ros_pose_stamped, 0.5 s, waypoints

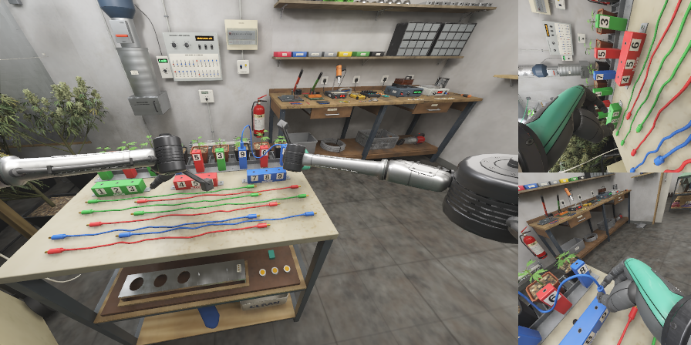R 724 -113 94, 65 34 -68, 47 -88 0, 2, tips 15 35 124, 16 59 125, 7 45 63, -10 43 56, -22 42 51. L 550 301 130, 1 71 -70, -100 1 0, 12, tips 15 -28 124, 16 -66 125, 6 -44 74, -10 -40 66, -21 -39 59. Base. Head 0 28. Camera 149 0 449, 81 0 -58, 0 -100 0
right_pose: {position: {x: 0.7244, y: -0.1135, z: 0.0942}, orientation: {x: -0.890, y: -0.222, z: -0.388, w: 0.095}}
right_gripper: {position: 0.0016}
right_thumb: {thumb_x: 0.0150, thumb_y: 0.0353, thumb_z: 0.1236}
right_index: {index_x: 0.0157, index_y: 0.0590, index_z: 0.1248}
right_middle: {middle_x: 0.0068, middle_y: 0.0449, middle_z: 0.0628}
right_ring: {ring_x: -0.0100, ring_y: 0.0434, ring_z: 0.0556}
right_little: {little_x: -0.0219, little_y: 0.0417, little_z: 0.0510}
left_pose: {position: {x: 0.5500, y: 0.3012, z: 0.1304}, orientation: {x: -0.651, y: 0.654, z: 0.270, w: 0.273}}
left_gripper: {position: 0.0124}
left_thumb: {thumb_x: 0.0152, thumb_y: -0.0276, thumb_z: 0.1240}
left_index: {index_x: 0.0155, index_y: -0.0662, index_z: 0.1252}
left_middle: {middle_x: 0.0064, middle_y: -0.0436, middle_z: 0.0741}
left_ring: {ring_x: -0.0097, ring_y: -0.0398, ring_z: 0.0661}
left_little: {little_x: -0.0214, little_y: -0.0391, little_z: 0.0595}
base: {forward: 0.0000, left: 0.0000, turn_left: 0.000}
head: {pan: -0.001, tilt: 0.492}

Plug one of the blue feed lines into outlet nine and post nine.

right_pose: {position: {x: 0.7216, y: -0.0872, z: 0.0920}, orientation: {x: -0.890, y: -0.222, z: -0.388, w: 0.095}}
right_gripper: {position: 0.0000}
right_thumb: {thumb_x: 0.0165, thumb_y: 0.0462, thumb_z: 0.1199}
right_index: {index_x: 0.0172, index_y: 0.0479, index_z: 0.1209}
right_ring: {ring_x: -0.0102, ring_y: 0.0437, ring_z: 0.0554}
right_little: {little_x: -0.0215, little_y: 0.0417, little_z: 0.0510}
left_pose: {position: {x: 0.5499, y: 0.3012, z: 0.1305}, orientation: {x: -0.651, y: 0.654, z: 0.270, w: 0.273}}
left_gripper: {position: 0.0118}
left_thumb: {thumb_x: 0.0154, thumb_y: -0.0279, thumb_z: 0.1240}
left_index: {index_x: 0.0156, index_y: -0.0659, index_z: 0.1250}
left_middle: {middle_x: 0.0064, middle_y: -0.0430, middle_z: 0.0739}
left_ring: {ring_x: -0.0097, ring_y: -0.0398, ring_z: 0.0662}
left_little: {little_x: -0.0212, little_y: -0.0392, little_z: 0.0597}
base: {forward: -0.0001, left: 0.0001, turn_left: 0.000}
